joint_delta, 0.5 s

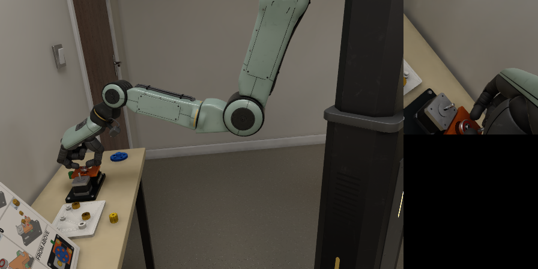R joints -35 11 95 5 -63 -28, 554 355 906, 24 -7 -97, 53 84 7, 6, tips 22 39 127, 23 76 131, 8 52 89, -13 48 78. Torso joints 749. Base. Camera -307 644 1313, 69 -62 -36, -68 -73 -6

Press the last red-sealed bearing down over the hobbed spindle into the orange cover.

R498498499496503500505t500496502i500501499m500500500r500500500 B500500500
